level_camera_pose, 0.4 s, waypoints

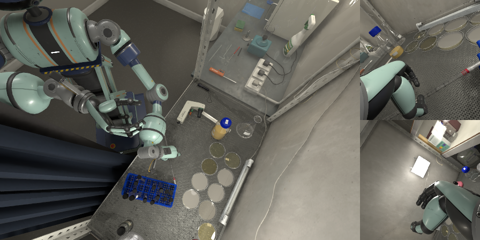R -95 414 193, 98 0 22, 21 23 -95, 40, tips 15 19 125, 24 74 125, 6 74 125, -10 41 66. L -9 926 168, -1 100 0, -96 -1 -27, 11, tips 17 -28 107, 18 -66 108, 6 -43 74, -10 -40 66. Camera 945, 4 92 39, 100 -5 0
R476604298598500522521523405040t500500500i500500500m500500500r500500500 L498732292499600500404499473011t500500500i500500500m500500500r500500500

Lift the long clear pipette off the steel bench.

R476604298598501522521523405040 L496738291499600500403499476011
